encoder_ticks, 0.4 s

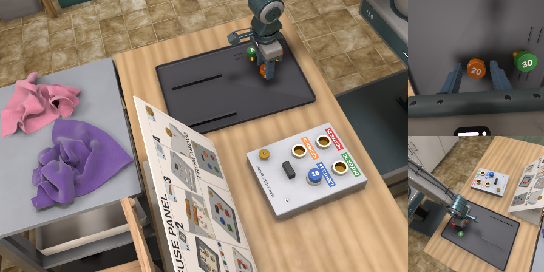R joints 2 35 2 109 -3 36 2, 546 1 37, 1 0 -100, 0 -100 0, 47. Torso joints 480. Camera 906 787 999, -11 -55 -83, -93 34 -11
2069,2444,2076,3291,2019,2454,2076,47,480

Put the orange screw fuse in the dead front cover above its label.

2069,2444,2076,3291,2019,2453,2076,7,480
